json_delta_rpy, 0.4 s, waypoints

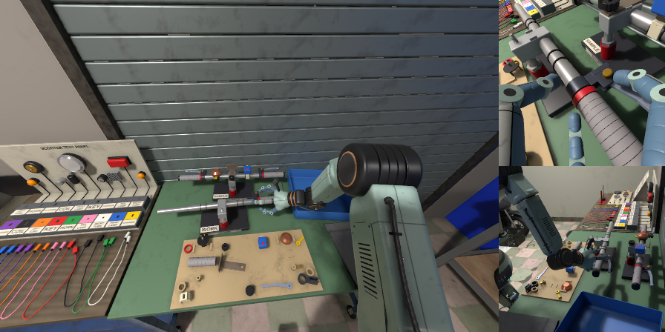R 547 148 120, 32 83 -45, 60 -55 -58, 70, tips 0 -37 147, 43 26 145, -39 11 143. Base. Camera 58 207 740, 77 -2 -64, -3 -100 0

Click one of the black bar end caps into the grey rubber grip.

{"arm": {"position": {"x": -0.1, "y": 0.5, "z": 0.0}, "rotation": {"roll": 0.0, "pitch": 0.1, "yaw": 0.1}, "grip": 0.44, "thumb": {"thumb_x": 0.0, "thumb_y": -0.3, "thumb_z": 0.2}, "index": {"index_x": -8.2, "index_y": -6.0, "index_z": 1.5}, "middle": {"middle_x": 4.0, "middle_y": 7.8, "middle_z": 2.6}}, "base": {"forward": 0.0, "left": -0.1, "turn_left": 0.0}}
